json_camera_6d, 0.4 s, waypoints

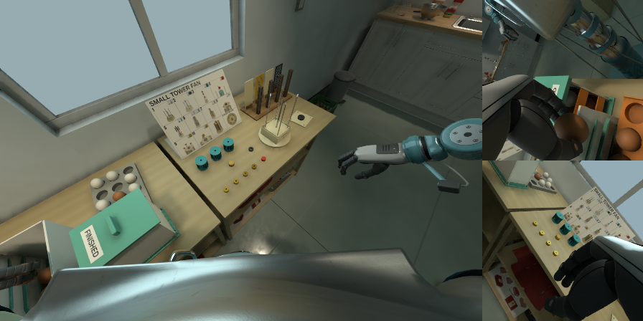R 336 39 489, -2 55 83, -89 -39 24, 25, tips 15 27 125, 21 67 125, 5 67 125. L -497 255 357, -5 36 93, -98 16 -11, 35, tips 15 -22 124, 21 -72 125, 4 -71 125. Base. Head -3 55. Camera 675, 0 -58 -82
{"right": {"position": [0.336, 0.039, 0.489], "rotation": [-0.459, 0.734, -0.502, -0.888, -0.394, 0.237], "gripper": 0.025, "thumb": [0.015, 0.027, 0.125], "index": [0.021, 0.067, 0.125], "middle": [0.005, 0.067, 0.125]}, "left": {"position": [-0.497, 0.255, 0.357], "rotation": [0.188, 0.920, -0.345, -0.981, 0.158, -0.112], "gripper": 0.035, "thumb": [0.015, -0.022, 0.124], "index": [0.021, -0.072, 0.125], "middle": [0.004, -0.071, 0.125]}, "base": [0.000, 0.000, 0.000], "head": [-0.054, 0.958]}

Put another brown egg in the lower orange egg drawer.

{"right": {"position": [0.336, 0.039, 0.489], "rotation": [-0.459, 0.734, -0.502, -0.888, -0.393, 0.237], "gripper": 0.026, "thumb": [0.015, 0.026, 0.124], "index": [0.021, 0.067, 0.125], "middle": [0.005, 0.067, 0.125]}, "left": {"position": [-0.476, 0.325, 0.373], "rotation": [0.356, 0.877, -0.322, -0.930, 0.300, -0.210], "gripper": 0.020, "thumb": [0.015, -0.032, 0.122], "index": [0.021, -0.065, 0.124], "middle": [0.004, -0.068, 0.124]}, "base": [0.000, 0.000, 0.000], "head": [-0.054, 0.958]}
